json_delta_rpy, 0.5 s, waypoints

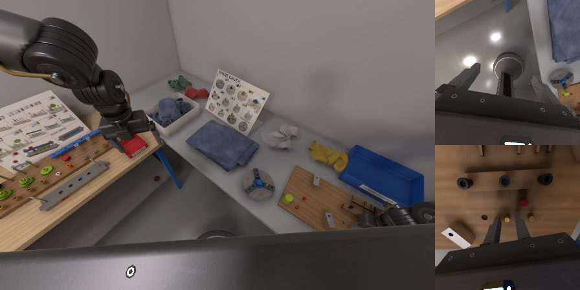R 173 -622 32, 0 0 -100, -49 -87 0, 29. L 431 238 369, 0 0 -100, 22 -97 0, 110. Base. Camera 124 -4 759, 60 -3 -80, -6 -100 0

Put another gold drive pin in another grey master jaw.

{"right": {"position": {"x": 0.1, "y": -0.1, "z": -0.2}, "grip": 0.00}, "left": {"position": {"x": 0.0, "y": 0.2, "z": -0.1}}}
